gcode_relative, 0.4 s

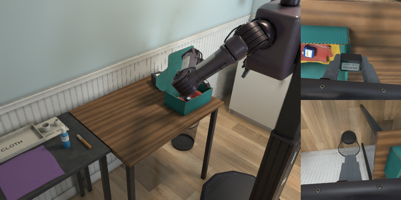R 317 -297 931, 29 0 -96, 1 100 0, 0. L 430 126 912, 30 8 -95, 2 100 9, 39. Base. Camera -376 1131 1720, 62 -56 -55, -67 -74 0

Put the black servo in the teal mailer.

T1 G91 G1 X0.3 Y-0.8 Z-0.3 A0.0 B0.0 C0.0 S0.3
T2 G91 G1 X40.8 Y-66.3 Z-7.4 A3.4 B0.0 C0.2 S29.4
